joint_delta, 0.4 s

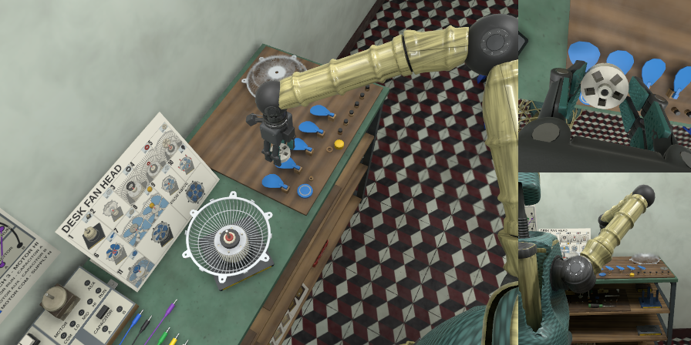R joints 134 30 39 96 -53 -66 32, 780 -195 148, 0 -1 -100, 15 -99 1, 58. Torso joints 560. Base. Camera 247 274 1201, 43 -30 -85, -71 -70 -11

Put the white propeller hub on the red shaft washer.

R492459565517504487403490 B500500500
